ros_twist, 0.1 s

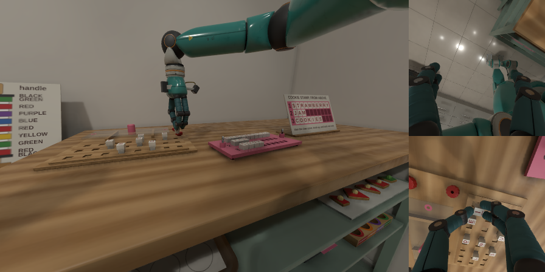R 545 -330 61, 1 0 -100, -99 17 -1, 12, tips 0 -14 145, 12 13 146, -12 17 147. L 289 332 258, 0 0 -100, 0 -100 0, 126, tips 0 75 145, 12 -74 147, -12 -74 147. Base. Head -46 14. Camera 163 -67 135, 68 -70 -24, -72 -70 0

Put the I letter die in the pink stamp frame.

right_twist: {linear: {x: -0.176, y: -0.090, z: 0.055}, angular: {x: 0.00, y: -0.01, z: 0.13}}
right_gripper: {position: 0.000}
right_thumb: {thumb_x: 0.000, thumb_y: 0.000, thumb_z: 0.000}
right_index: {index_x: 0.000, index_y: -0.016, index_z: -0.002}
right_middle: {middle_x: 0.000, middle_y: 0.000, middle_z: 0.000}
left_twist: {linear: {x: 0.000, y: 0.000, z: 0.000}, angular: {x: 0.00, y: 0.00, z: 0.00}}
left_gripper: {position: 0.126}
left_thumb: {thumb_x: 0.000, thumb_y: 0.000, thumb_z: 0.000}
left_index: {index_x: 0.000, index_y: 0.000, index_z: 0.000}
left_middle: {middle_x: 0.000, middle_y: 0.000, middle_z: 0.000}
cmd_vel: {linear: {x: 0.000, y: 0.000}, angular: {z: 0.00}}
head: {pan: 0.00, tilt: 0.00}
